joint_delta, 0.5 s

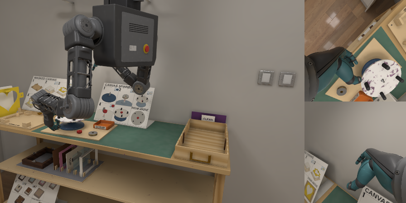R joints 9 12 -17 133 -29 -97 71, 515 -249 388, 52 6 -85, 50 -83 25, 48, tips 15 3 124, 15 90 125, 6 44 74, -10 40 66. L joints -20 13 -2 111 40 -77 99, 368 155 97, 18 -91 -39, -8 -40 91, 43, tips 14 -18 124, 24 -76 125, 6 -76 126, -10 -40 66. Torso joints 607. Base. Camera -767 862 533, 55 -81 -23, -82 -57 5

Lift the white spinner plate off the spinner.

Rt500500501i501500500m500500500r500500500 L534493534367704567446501t500500500i500500500m500499500r500500499 B500500500
